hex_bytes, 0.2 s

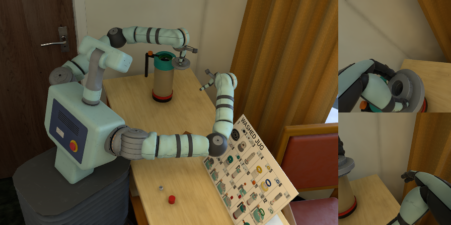R 253 1032 1375, -55 75 38, 57 0 82, 81, tips 13 -31 89, 18 110 90, 3 110 91. L 132 981 1474, 0 100 0, -18 0 -98, 48, tips 11 -13 104, 18 -75 107, 3 -74 106. Base. Camera 1290, 5 67 74, 100 -7 0

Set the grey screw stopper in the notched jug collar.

8818C8A1181998680C00080080080080080080080080080069E6BE71E80280B646961800800800800800800800800800800800800
